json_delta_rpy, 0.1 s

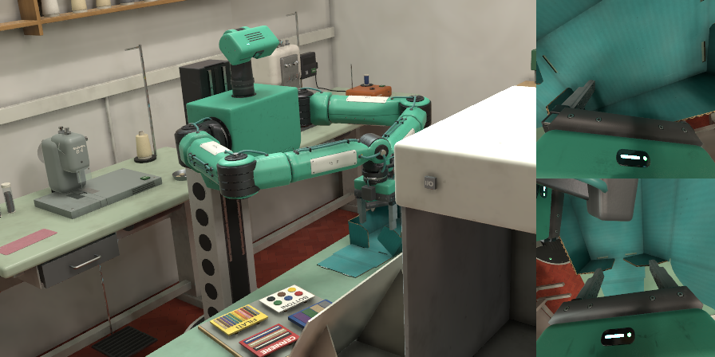R 617 -105 893, 1 1 -100, 100 0 1, 85. L 547 29 813, 2 1 -100, -59 -81 -2, 110. Base. Camera 1627 -1588 1650, -65 69 -32, 74 66 -8

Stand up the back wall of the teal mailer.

{"right": {"position": {"x": -1.7, "y": -0.1, "z": -2.8}, "rotation": {"roll": 0.1, "pitch": -1.3, "yaw": 0.0}, "grip": 0.62}}
